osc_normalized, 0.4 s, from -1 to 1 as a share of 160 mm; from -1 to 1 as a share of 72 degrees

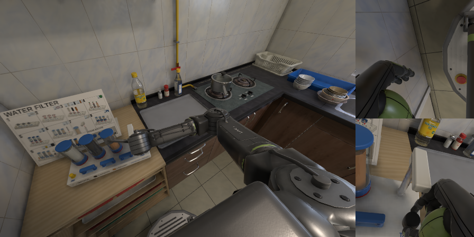R 465 8 926, 9 23 -97, 93 -36 0, 14, tips 15 26 124, 15 65 126, 7 45 62, -10 43 55, -22 42 51. L 29 257 495, -76 -24 -61, -39 -59 71, 96, tips 15 12 123, 21 -106 124, 4 -106 125, -13 -107 122, -28 -104 102. Base. Head -25 45. Camera 96 -33 1444, 64 -30 -71, -42 -91 0

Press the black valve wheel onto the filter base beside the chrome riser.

[0.025, -0.008, -0.052, 0.000, 0.000, 0.000, 0.99, 0.000, 0.000, 0.000, 0.000, 0.000, 0.000, 0.000, 0.000, 0.000, 0.000, 0.000, 0.000, 0.000, 0.000, 0.000, 0.000, 0.000, 0.000, 0.000, 0.000, 0.000, -1.00, 0.000, 0.000, 0.000, 0.000, 0.000, 0.000, 0.000, 0.000, 0.000, 0.000, 0.000, 0.000, 0.000, 0.000, 0.000, 0.000, 0.000, 0.000, 0.000, 0.000]
